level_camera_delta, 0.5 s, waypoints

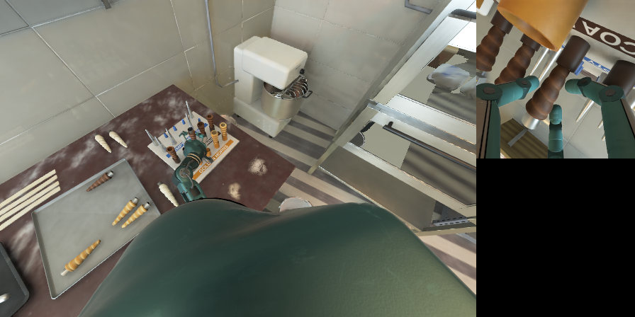R -224 602 467, -37 30 88, -91 6 -40, 40, tips 0 -34 152, 20 12 152, -24 14 151. Base. Camera 1472, 0 86 50, 100 0 0

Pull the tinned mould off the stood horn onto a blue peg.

R506488488500500500517t500497500i513508501m493504501 B500500500
